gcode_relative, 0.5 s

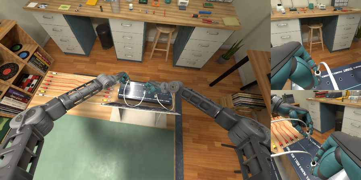R 541 -73 121, -27 54 -79, 89 46 1, 3, tips 15 35 124, 16 59 125, 6 45 63, -10 43 56. L 622 50 120, -8 -53 -84, -99 15 0, 2, tips 15 -36 123, 16 -60 126, 7 -45 62, -10 -43 56. Base. Head 0 65. Camera 221 0 839, 42 0 -91, 0 -100 0

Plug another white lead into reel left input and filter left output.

T1 G91 G1 X2.0 Y1.2 Z-3.2 A0.5 B0.0 C0.0 S0.0
T2 G91 G1 X1.2 Y4.0 Z-3.0 A-0.5 B-0.5 C0.0 S0.0
